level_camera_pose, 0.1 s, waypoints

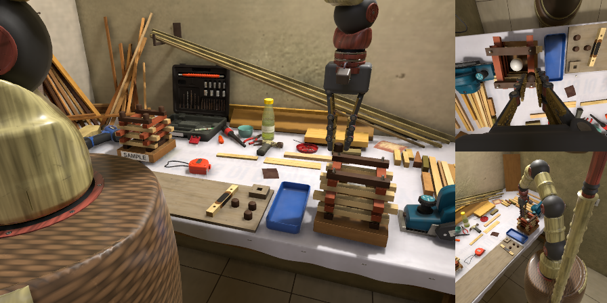R 255 290 711, -1 100 0, -92 -1 39, 20. Base. Camera 503, -1 40 92, 100 3 0
R564572428499600500408499539020 B500500500

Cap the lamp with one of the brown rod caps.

R586574427500600500406500535000
